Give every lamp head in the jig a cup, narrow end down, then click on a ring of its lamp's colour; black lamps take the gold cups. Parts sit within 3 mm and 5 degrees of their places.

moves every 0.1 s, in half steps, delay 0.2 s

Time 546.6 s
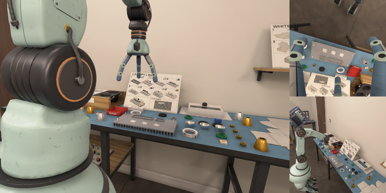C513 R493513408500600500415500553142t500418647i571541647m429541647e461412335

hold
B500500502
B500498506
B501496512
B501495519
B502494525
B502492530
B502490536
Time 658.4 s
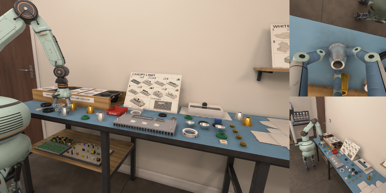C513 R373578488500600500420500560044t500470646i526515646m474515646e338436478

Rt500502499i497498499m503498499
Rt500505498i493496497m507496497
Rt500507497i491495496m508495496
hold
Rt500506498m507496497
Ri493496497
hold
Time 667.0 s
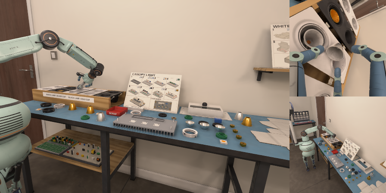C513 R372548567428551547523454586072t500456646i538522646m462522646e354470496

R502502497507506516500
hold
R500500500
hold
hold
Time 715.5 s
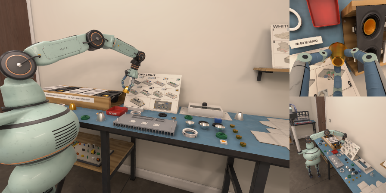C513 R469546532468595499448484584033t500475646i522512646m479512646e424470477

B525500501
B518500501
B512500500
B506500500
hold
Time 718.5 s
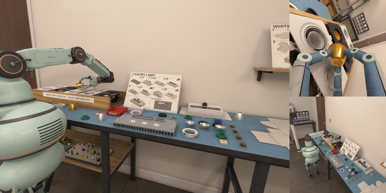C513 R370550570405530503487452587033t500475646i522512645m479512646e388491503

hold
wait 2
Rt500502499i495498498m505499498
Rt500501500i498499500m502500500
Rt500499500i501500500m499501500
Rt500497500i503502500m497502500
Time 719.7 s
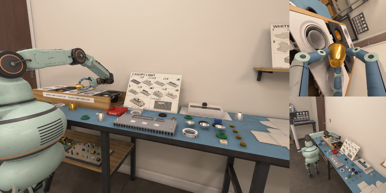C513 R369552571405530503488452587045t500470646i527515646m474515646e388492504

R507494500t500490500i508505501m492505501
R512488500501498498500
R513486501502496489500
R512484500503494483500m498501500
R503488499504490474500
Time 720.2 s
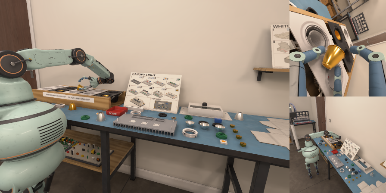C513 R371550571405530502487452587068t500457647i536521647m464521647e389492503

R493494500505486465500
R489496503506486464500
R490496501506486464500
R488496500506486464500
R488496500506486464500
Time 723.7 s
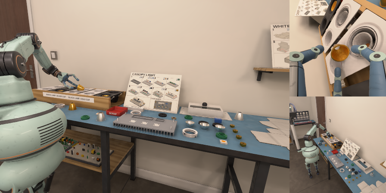C513 R357548571589546494454589506071t500456647i538522647m462522647e317471503

hold
R498502499499498497500
hold
R500500500
hold
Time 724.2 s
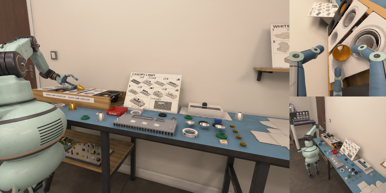C513 R356548571594534498466594501071t500456647i538522647m462522647e314475503

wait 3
R503500499
hold
R500500500
hold
R503502499
R507506500500498500500
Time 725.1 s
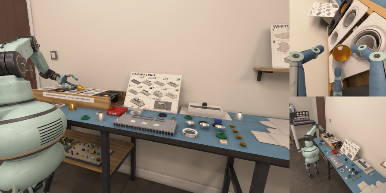C513 R356548571594534498466594501071t500456647i538522647m462522647e314475503

R514514500500496500500
R523520500500494500500
R526520500500494500500
R524518499500496500500
R519514500t500512500i489494500m511494500
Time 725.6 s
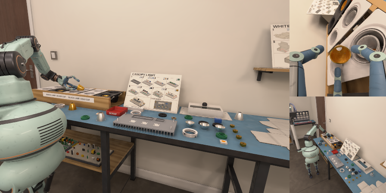C513 R360551571594534501466594500071t500456647i538522647m462522647e315475504

R512508500
R506502501t500512500i489494500m511494500
R502500501i496498499m504497499
Rt500502499i495498498m505498498
Rt500504498i491495496m509496496
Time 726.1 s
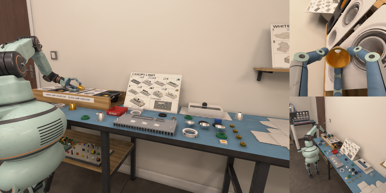C513 R363554571594534502466594499049t500468647i529516647m471516647e317475504

Ri492496497
Rm507496498
Rm507497498
R500498500498500503500
R501494498499500509500
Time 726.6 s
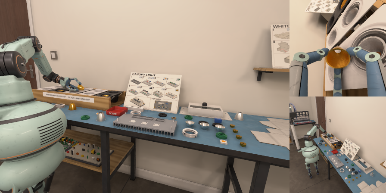C513 R363554571594534502466594499047t500469646i528515646m472515646e317475504

R504486498499500516500
R504480498500500526500
R507478497499500532500
R507480497498500537500
R509484496499500539500
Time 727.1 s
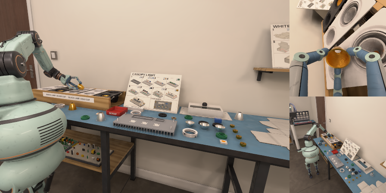C513 R364551571588548502452588499047t500469646i527515646m473515646e319468502

R508484498499500539500
R510484499499500539500
R511486497497500538500
R511490497497500538500
R511494497499500539500
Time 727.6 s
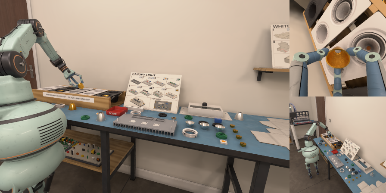C513 R366547570565576502424565498047t500469646i527515646m473515646e328453496

R513498498499500539500
R515498498499500539500
R514502497499502539500
R514502497499502539500
R514502500498500537500
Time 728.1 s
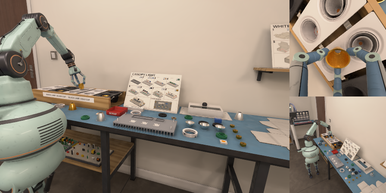C513 R368547569534594501406534497047t500469646i527515646m473515646e339446493

R513502498498500537500
R511500497500500531500
R508500498500500519500
R504500500500500512500
hold
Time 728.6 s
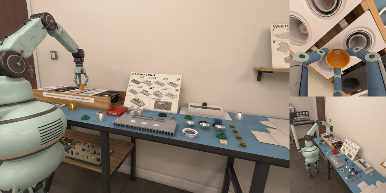C513 R371547569503600500400503497047t500469646i527515646m473515646e350445492

R500500500
hold
hold
R500504500
R500508500
R500510500i494497498m506496498
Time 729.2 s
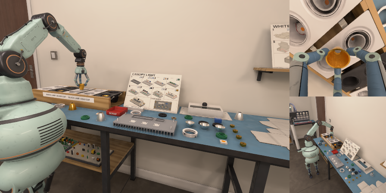C513 R371547569499600500400499497047t500469646i527515646m473515646e352445493

R500510500t500503499i496498499m504497499
Rt500501500i499499500m502499500
Rt500499500i501501500m499501500
Rt500497500i503502500m498502500
Rt500495500i504502500m496503500
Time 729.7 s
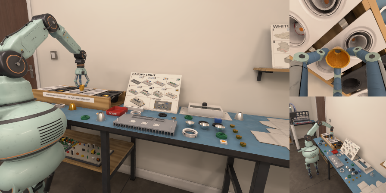C513 R371549569499600500400499497048t500468646i528516646m472515646e352446493

Ri503502500
Rt500497500
Rt500498500i502501500m498501500
Ri501501500
R500494500m499501500
R498488499
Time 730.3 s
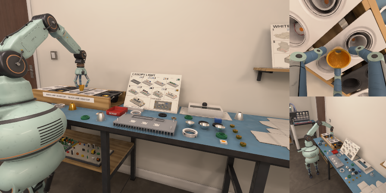C513 R371549569499600500400499497059t500462646i532518646m467518646e352446493

R498486499
R498488499
R500492500
hold
hold
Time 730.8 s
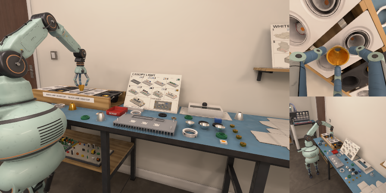C513 R371546569499600500400499497060t500462646i533519646m467519646e351445492

Rt500505500i495498500m505497500
Rt500511500i490494500m510494500
Rt500511500m510494500
Rt500501500i499499500m502499500
R500502500498500499500t500505499i492496498m508496498
Rt500506498i491495497m509495497
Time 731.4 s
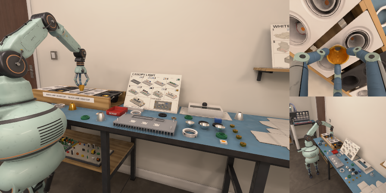C513 R371546569499600500400499497045t500471646i527515647m473515647e351445492

hold
hold
R503492499
R508480498500504500500
R528470496500508500500
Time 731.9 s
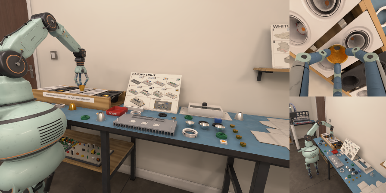C513 R371546569500600500400500497040t500473646i525514646m475513646e351445493

R553470495500512500500
R579484495500516500500
R599498493500518500500
R610504490500518500500
R610504490500518500500
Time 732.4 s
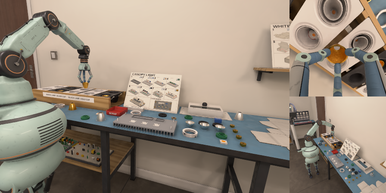C513 R382540568500600500400500506039t500473646i524514646m476514646e357444491

R608506489501520498500
R610506490501520498500
R610504490498518499500
R609506492498518499500
R604510491501518498500
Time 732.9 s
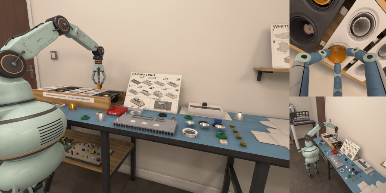C513 R412541565500600500403500524039t500473646i524514646m476514646e373450492

R595514491501516498500
R568528493501512498500
R542542497
R519538500500502500500
R504526500
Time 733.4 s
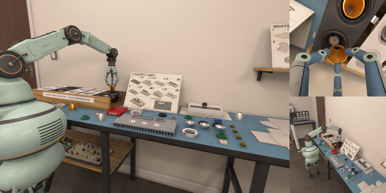C513 R438545562500600500408500539039t500473646i524514646m476514646e388462493

R500514500
hold
hold
R498508499
R498516499
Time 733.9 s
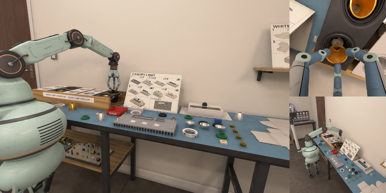C513 R440551562500600500408500540039t500473646i524514646m476514646e390466494

R498526499
R497534498
R497530498
R500520500
R500510500t500503499i495497498m505497498
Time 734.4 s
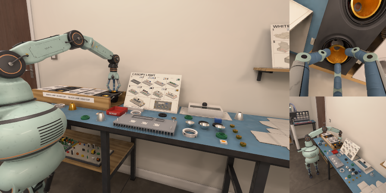C513 R440557562500600500408500539039t500473646i524514646m476514646e390468495

Rt500499500i499500500m501500500
Rt500497500i502502500m498502500
R500498500t500497501m497502501
R500490500
R500480500t500494500i506503500m492504500
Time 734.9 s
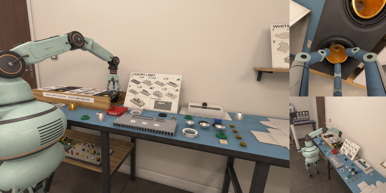C513 R440560561500600500408500539040t500471646i524514646m476514646e391469495

R500474500m494503500
R500474500
R500482500m499501500
hold
hold
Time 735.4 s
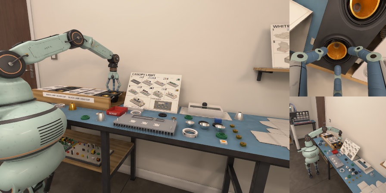C513 R440554562500600500408500539055t500465646i531517646m469518647e390466494

hold
R498494492t500497500i503502500m497501500
R494484482
R488472469m498501500
R485466460
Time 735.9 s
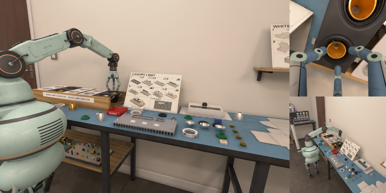C513 R439553560500600500408500539059t500463646i532519646m468518647e390465494

R487470464
R491480473
R496492488
R499498497
hold
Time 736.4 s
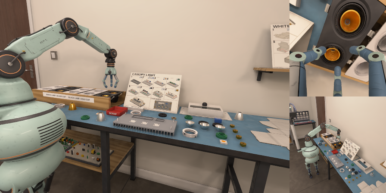C513 R436546552500600500408500540062t500461646i534520646m467519647e386453488

hold
B498500500
B495500500
B490500500
B485500500
B480500500
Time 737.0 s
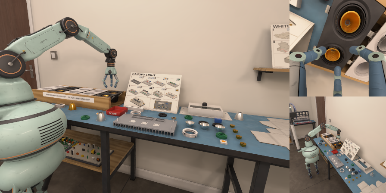C513 R437546552500600500408500539062t500461646i534520646m467519647e386452487

B475500500
B469501500
B465501500
B460501500
B456500500
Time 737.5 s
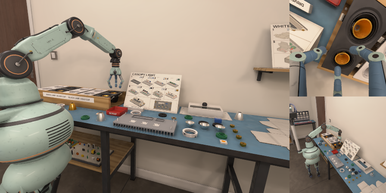C513 R448546548500600500408500539062t500461646i534520646m467519647e398452483

B452500500
B449500500
B445501501
B442501501
B438501500
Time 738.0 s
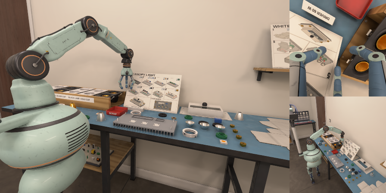C513 R472546540500600500408500539062t500461646i534520646m467519647e421452475

B435501500
B432501500
B432501500
B430501500
B428500500
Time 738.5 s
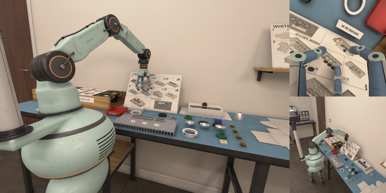C513 R504546528500600500408500539062t500461646i534520646m467519647e454452464

B428500500
B426501500
B426501501
B426501501
B426501500
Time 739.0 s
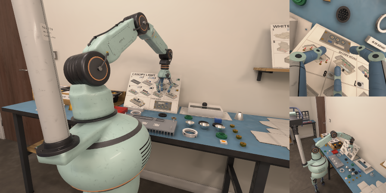C513 R541546515500600500408500539062t500461646i534520646m467519647e491452451

B428501500
B429501500
B431501500
B432501500
B434501500
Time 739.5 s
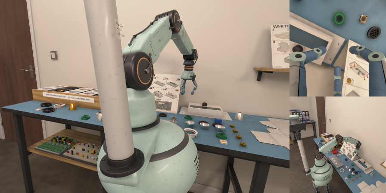C513 R579546502500600500408500539062t500461646i534520646m467519647e529452438

B437500500
B441500501
B443501501
B447501500
B451501500
